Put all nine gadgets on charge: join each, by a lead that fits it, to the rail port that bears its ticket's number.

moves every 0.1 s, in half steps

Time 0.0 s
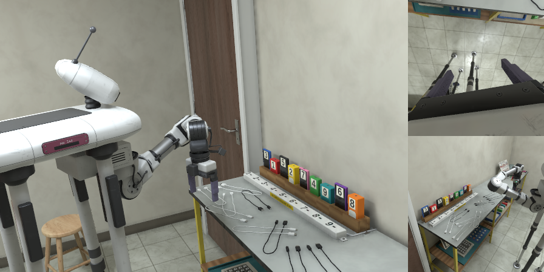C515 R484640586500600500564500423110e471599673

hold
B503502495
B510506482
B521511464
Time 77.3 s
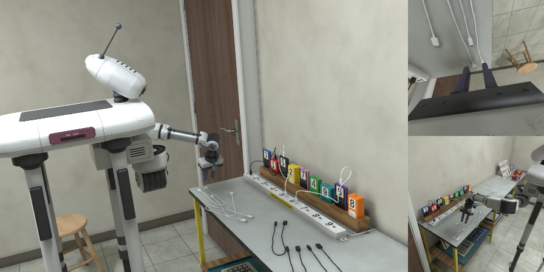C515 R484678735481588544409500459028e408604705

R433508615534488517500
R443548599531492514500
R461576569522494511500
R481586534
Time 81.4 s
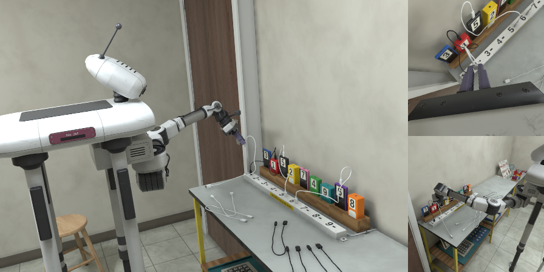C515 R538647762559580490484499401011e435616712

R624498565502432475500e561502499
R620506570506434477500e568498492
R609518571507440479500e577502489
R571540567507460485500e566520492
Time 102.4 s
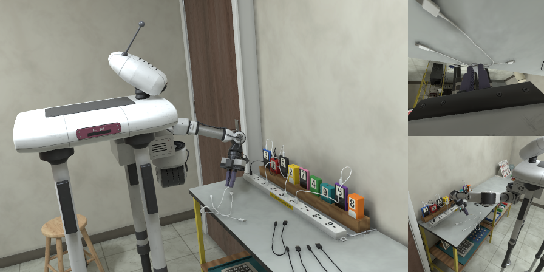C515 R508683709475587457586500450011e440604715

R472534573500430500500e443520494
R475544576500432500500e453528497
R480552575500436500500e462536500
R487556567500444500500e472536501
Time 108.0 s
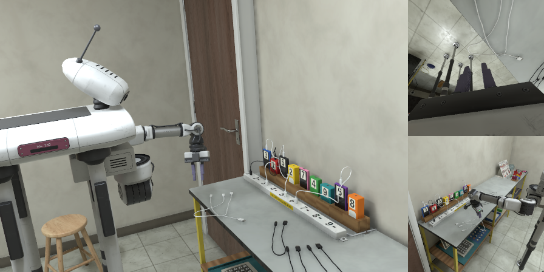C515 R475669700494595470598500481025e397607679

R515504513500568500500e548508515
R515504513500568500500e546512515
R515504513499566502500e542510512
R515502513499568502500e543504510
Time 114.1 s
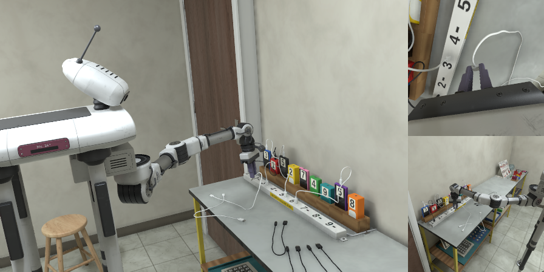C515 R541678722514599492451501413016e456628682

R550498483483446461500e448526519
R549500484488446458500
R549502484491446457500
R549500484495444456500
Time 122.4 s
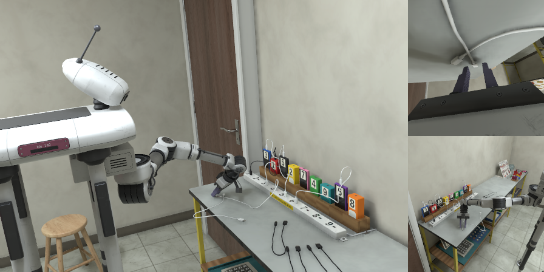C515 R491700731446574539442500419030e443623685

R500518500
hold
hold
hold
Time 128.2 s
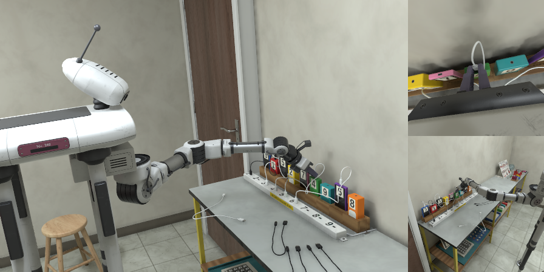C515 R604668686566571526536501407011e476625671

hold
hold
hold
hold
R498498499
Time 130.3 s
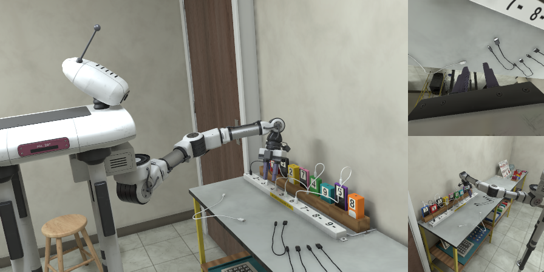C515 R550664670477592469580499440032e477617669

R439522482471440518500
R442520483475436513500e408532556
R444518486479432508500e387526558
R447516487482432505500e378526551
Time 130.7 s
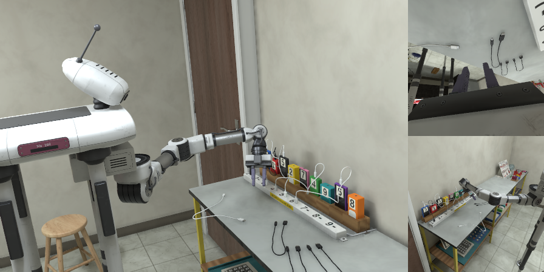C515 R538668666489584446598500481032e459623680

R452518486487430502500e373524543
R454518487489430501500e366520532
R453518489490430499500e360518522
R454520492490430497500e362522512
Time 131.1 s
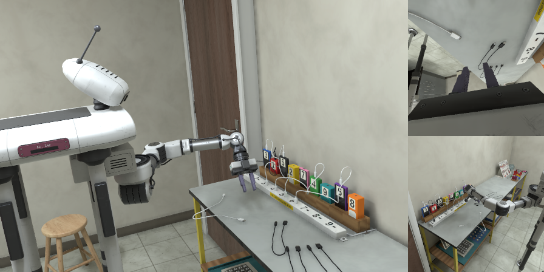C515 R528672663517579442596500529032e433628687

R455528490491430495500e359518501
R455538490491432495500e364514492
R456558492493436496500e379514484
R462572494493444496500
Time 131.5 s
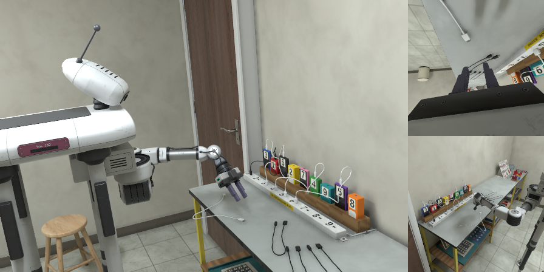C515 R520681661545576453573500569032e406631685

R475582494495464496500
R490578497
R500562500
R499540502
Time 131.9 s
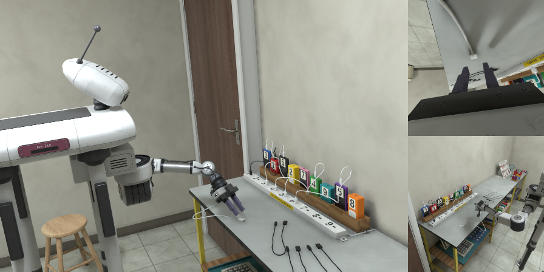C515 R518695660551574456565500576032e399638683

R499518502
R500506500
Re504492501
hold
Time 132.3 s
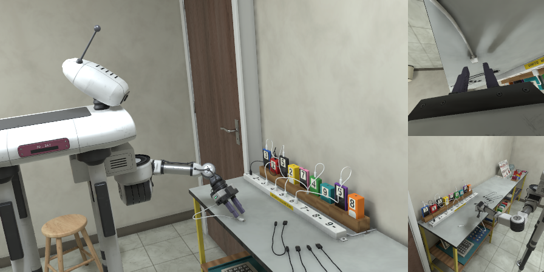C515 R518696660551574456565500576032e399639683

hold
hold
R500510500
R501522498
R501530498
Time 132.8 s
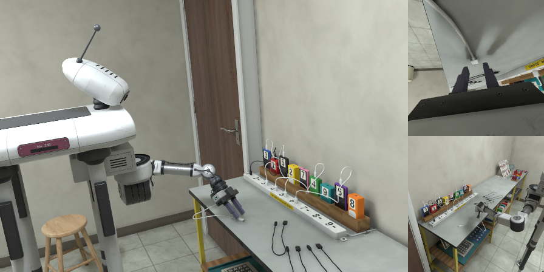C515 R517698660551574456565500576032e399640683

R501528498502500501468
R500518500
R500506500500500500500
R500502500
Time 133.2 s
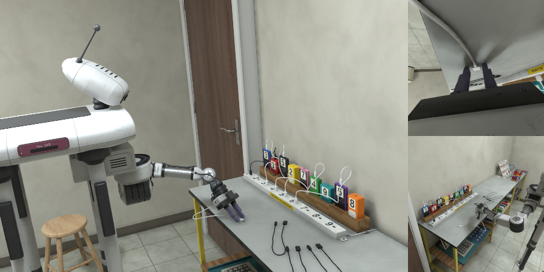C515 R517702660551574456565500576020e400641683

hold
hold
R500500500
R502484501
R502462501
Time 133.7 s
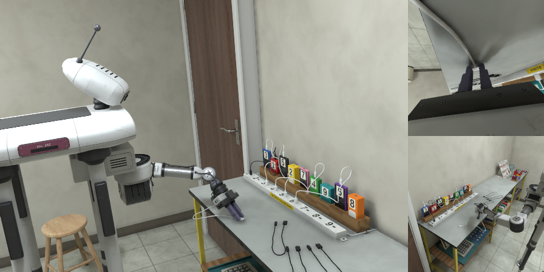C515 R518700660551574457565500576016e399641683

R509426499503506503500e512448508
R518406497508516509500
R537416495518534516500
R554444495526546523500
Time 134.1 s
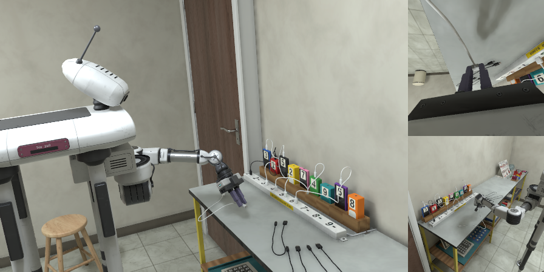C515 R522684660538582456576499565016e407629685

R565466494534554524500
R565476494537556521500e649436494
R563484493539556517500e641440481
R563488493541554515500
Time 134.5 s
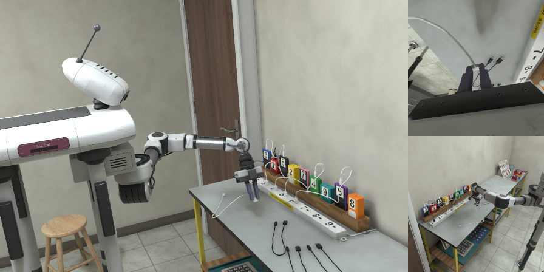C515 R535680659510595470595500531016e437617685

R564492496543554510500
R564492496542556505500
R564494498544556502500
R566496496543554497500e577470458
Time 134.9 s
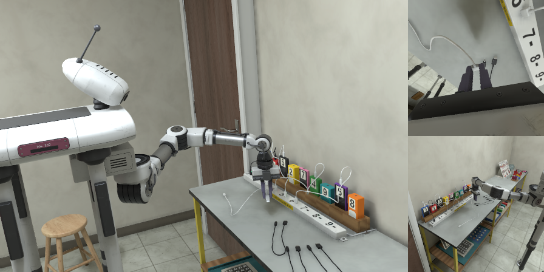C515 R548678658500600498600500492016e459610678

R566496496542554493500e561470461
R566496496542554488500e549476465
R564496496541556484500e536482474
R566498496540556481500e523486480
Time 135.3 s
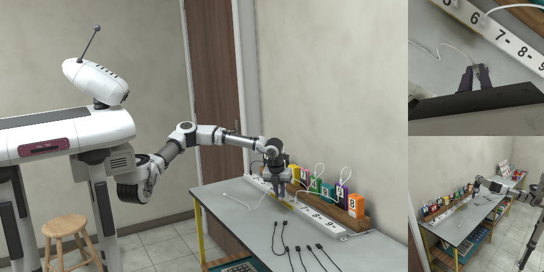C515 R562678658512596524589500455016e470605671

R566498496537556476500e514490488
R566500496534556473500e506494494
R566500496531554470500
R566502496529554469500
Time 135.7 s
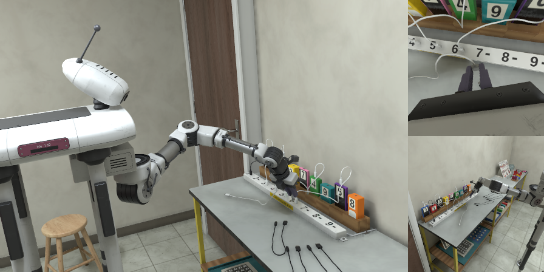C515 R576678657541584535566500425016e472604669

R564508496526554466500
R561516494522552465500e485532520
R546534496513540473500e489542520
R528548499506526481500e495546515
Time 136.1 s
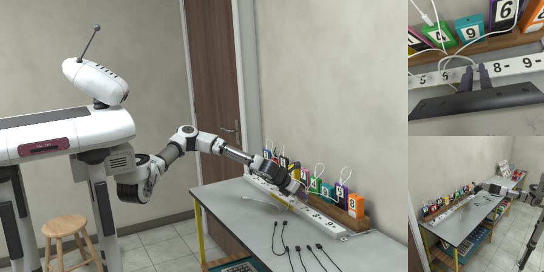C515 R587682656567569528538501408016e470610672

R512548502e499540510
R504536501e503530505
R500516500500500500500
hold
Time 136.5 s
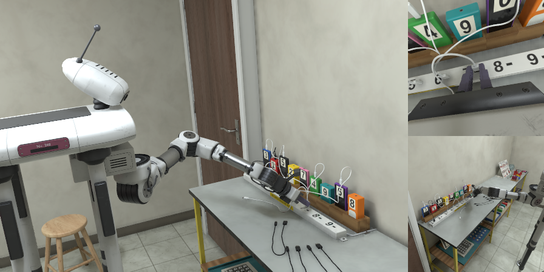C515 R588688656569567526535500407016e470616673

R500500500
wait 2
R501504503
R501510504500498500500
R501512504
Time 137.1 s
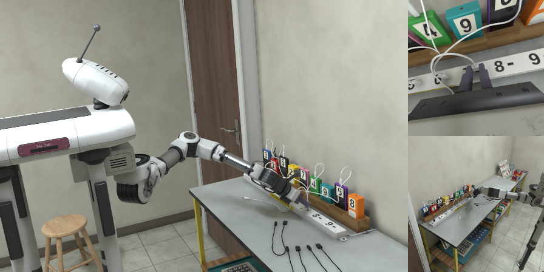C515 R588689657569567527536500407016e470617673

R499510502
R499510502
R500514500
R500520500
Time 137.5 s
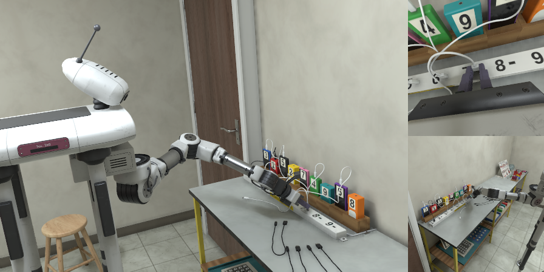C515 R588691657569567527536500407016e470619674

R500524500
R500532500
R500536500e507518498
R500532500e508508496
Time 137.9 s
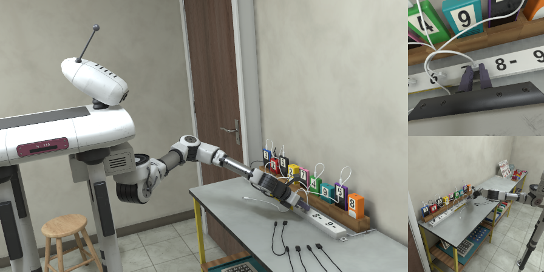C515 R588693657571565528536500407016e471621674

R500528500e508506496
R500514500e503494497
R500500500498500506500
R500496500
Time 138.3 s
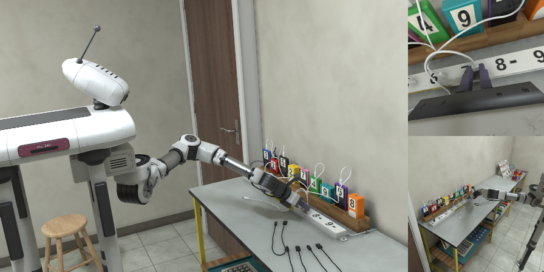C515 R588693657570566527536500407016e471620674

hold
hold
R498496499500500500514
hold
hold
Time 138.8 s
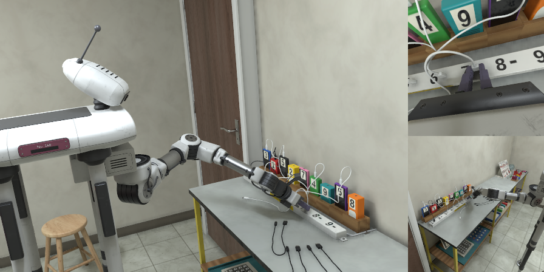C515 R588693657569567527536500407018e471619673

hold
R497498501
R489490496
R473474491
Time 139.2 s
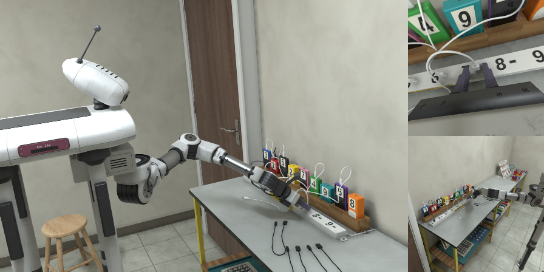C515 R587692657569567527536500407030e470619674

R448450485499502502500e460454514
R427434487498504508500e441426514
R415440515493514521500e420426518
R413456548490524537500e409464527
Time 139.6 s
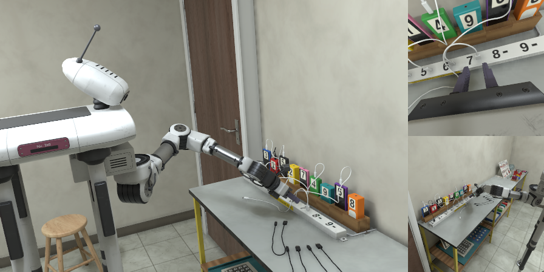C515 R574681655566572523533501405030e459607677

R419472575486532548500e420488527
R427482583487536553500e448500517
R434490588491538554500
R435496590494538557500
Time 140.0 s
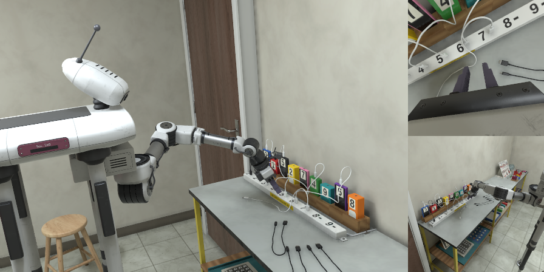C515 R558676671540591505510501400030e447606681

R436500595500538559500e536512493
R438502595504538560500e554506484
R439504596508538559500e566506477
R439508598511538558500e572508473
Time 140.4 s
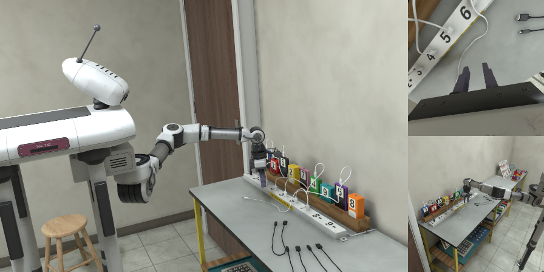C515 R546676690502600501483501401030e456608678

R438512600515538557500e572512471
R438516600519538557500e566518471
R443534593523536554500e559528475
R449556585524532548500e549540480
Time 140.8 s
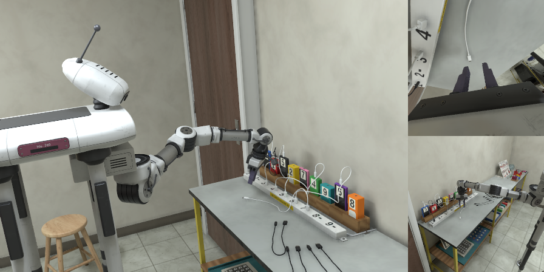C515 R534680709466593515458500409030e469612673

R466572560519522531500e535546490
R482578530510510516500e516548497
R495566509e509538499
R500548500e505524497
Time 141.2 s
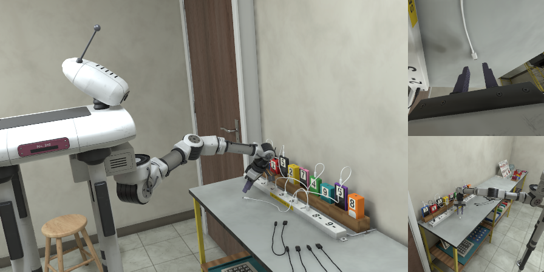C515 R529694717455586526450499414030e473621672

R502524501
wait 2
R500500500
hold
R500504500
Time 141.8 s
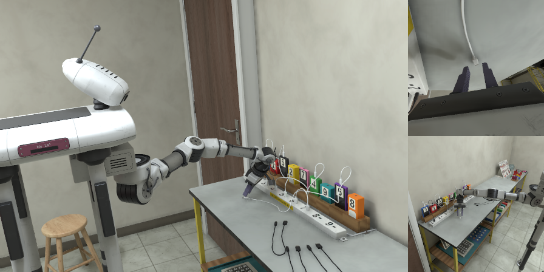C515 R529697717455586526450500414030e474622672

R498512499
R496522499
R496526501
R497524501500500500470
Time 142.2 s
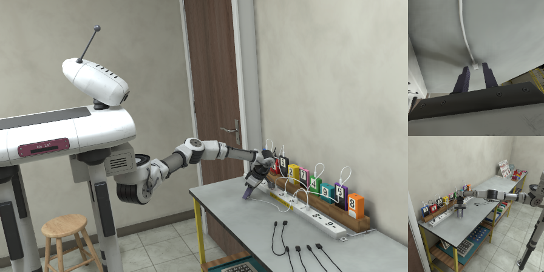C515 R528701717455586526450500414030e474624672

R500514500
hold
hold
hold
hold
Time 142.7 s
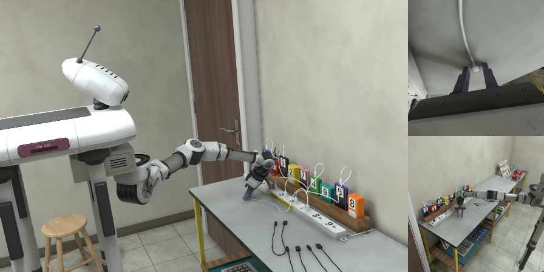C515 R528702717455586526450500414030e474625672

hold
hold
hold
hold
R499496502
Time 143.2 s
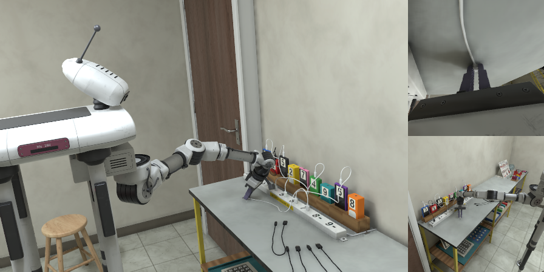C515 R529702717455586526450500414011e474625672

R499480502
R500454500
R500416500e487450500
R503386499499500497500e488434498
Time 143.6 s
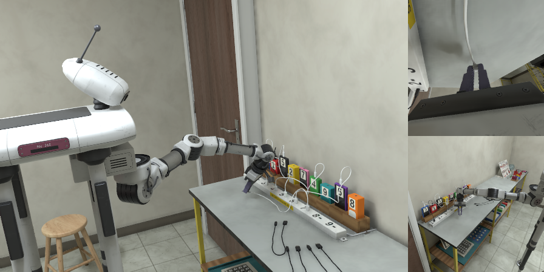C515 R529690717456586526449500414011e473620672

R507368498497498495500e487430494
R518370495493492489500e498442487
R545382491485482474500
R570402485478474457500
